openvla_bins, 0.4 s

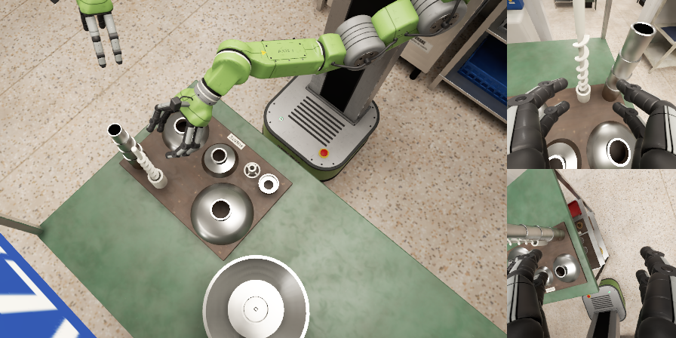R -358 -301 916, -12 62 78, -46 -73 51, 126, tips 18 -74 147, 18 74 147, -18 74 147, -18 -74 147. L -210 -69 928, -66 63 41, -60 -77 22, 64, tips 18 40 146, 18 -40 147, -18 -40 147, -18 40 147. Base. Camera 1033, 1 -31 -95

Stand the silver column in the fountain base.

128 128 128 128 128 128 255 128 128 128 128 128 128 128 128 128 128 128 128 95 96 136 122 130 132 130 128 128 128 128 128 128 128 128 128 128 128 128 128 128 128
